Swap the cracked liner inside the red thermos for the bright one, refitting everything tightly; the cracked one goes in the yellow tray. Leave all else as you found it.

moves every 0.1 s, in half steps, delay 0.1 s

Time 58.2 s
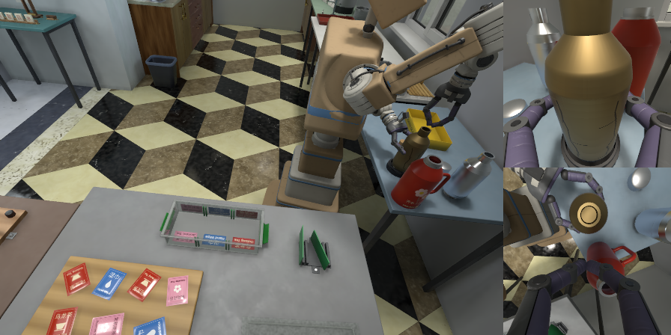C545 R666623440500600500582500443000t500492645i500505646e629536400 L676665453533526409406500466079t500551646i500455646e617663559

hold
hold
hold
hold
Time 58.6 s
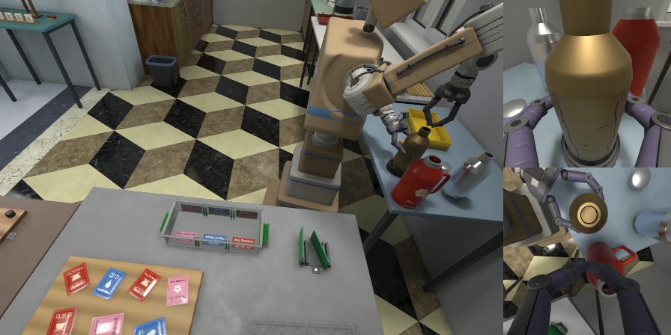C545 R666623440500600500582500443000t500492645i500505646e629536400 L676665453533526409406500466079t500551646i500455646e617663559

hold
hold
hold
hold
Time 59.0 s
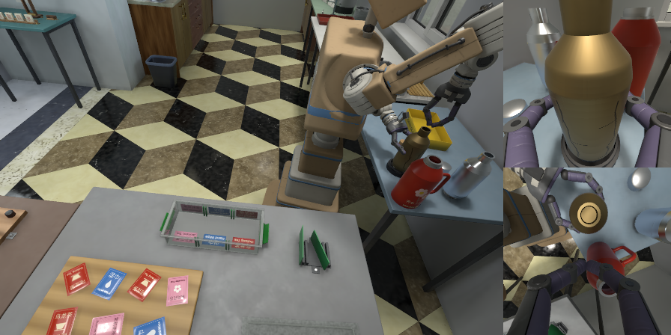C545 R666623439500600500582500443000t500492645i500505646e629536400 L676665453533526409406500466079t500551646i500455646e617663559

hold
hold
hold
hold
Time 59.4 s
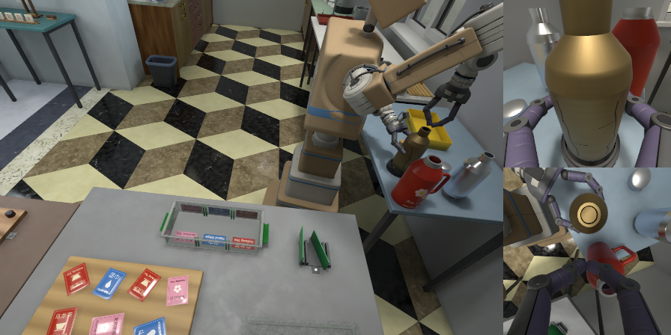C545 R666623439500600500582500443000t500492645i500505646e629536400 L676665453533526409406500466079t500551646i500455646e617663559

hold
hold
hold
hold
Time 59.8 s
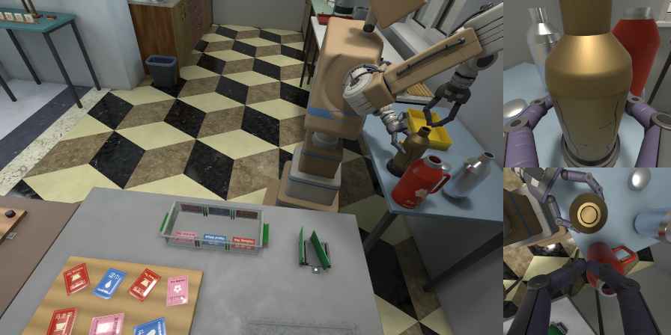C545 R666623439500600500582500443000t500492645i500505646e629536400 L676665453533526409406500466079t500551646i500455646e617663559

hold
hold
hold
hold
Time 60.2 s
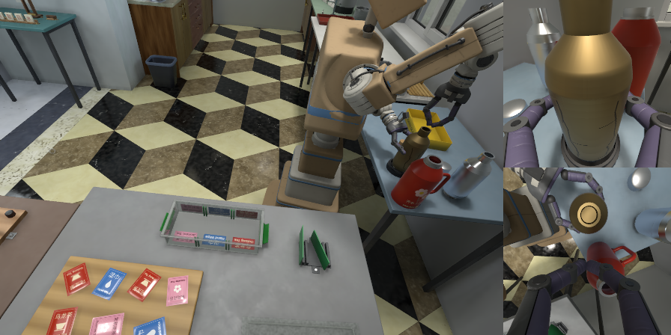C545 R666623440500600500582500443000t500492645i500505646e629536400 L676665453533526409406500466079t500551646i500455646e617663559

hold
Ri500497499
hold
hold
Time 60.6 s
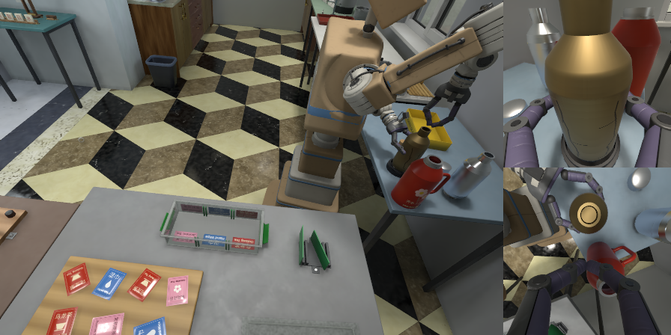C545 R666623440500600500582500443000t500492645i500505646e629536400 L676665453533526409406500466079t500551646i500455646e617663559

hold
hold
hold
Rt500503499
